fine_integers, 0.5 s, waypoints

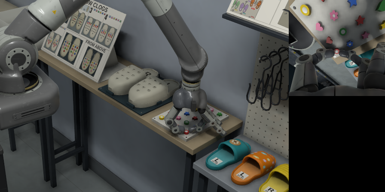R 564 -202 8, 0 0 -100, 89 -45 0, 11, tips 0 -19 158, 30 121 160, 0 16 160, -30 121 160. Camera -350 -1234 941, 50 71 -50, 83 -56 4
56443,-20211,828,26758,16435,-2,1137,0,-1877,15794,3034,12106,16027,0,1591,16044,-3034,12105,16028

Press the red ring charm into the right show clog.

56433,-20212,796,26760,16438,-9,0,0,-1662,15658,3034,10838,16881,0,1071,15773,-3034,10937,16882
